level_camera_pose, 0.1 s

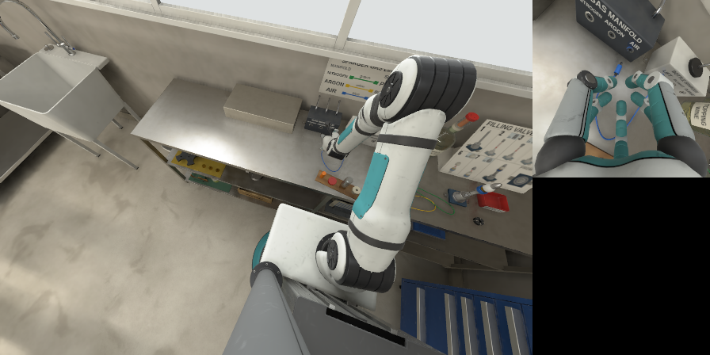R 342 779 553, 23 71 67, 83 22 -51, 32, tips 0 -24 147, 23 -7 146, 14 19 147, -14 20 146, -23 -7 147. Base. Camera 908, 0 92 40, 100 0 0
R586695388523571567583522449032t500500500i500500500m500500500r500500500l500500500 B500500500

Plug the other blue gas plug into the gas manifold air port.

R586694389523571567583522449032
